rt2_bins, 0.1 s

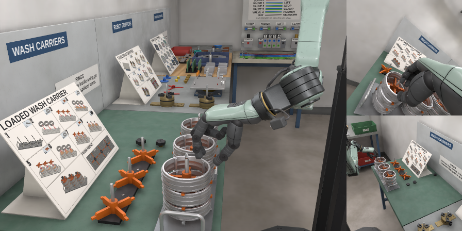R 399 498 187, 29 -6 -95, 92 -26 30, 24, tips 19 34 148, 31 78 150, 8 78 150, -14 48 80. Base. Camera 369 1184 543, 16 -92 -35, -99 -16 -2

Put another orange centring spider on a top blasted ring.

0 128 128 129 128 128 128 202 128 128 128 128 128 128 128 128 128 128 128 128 128 128 128
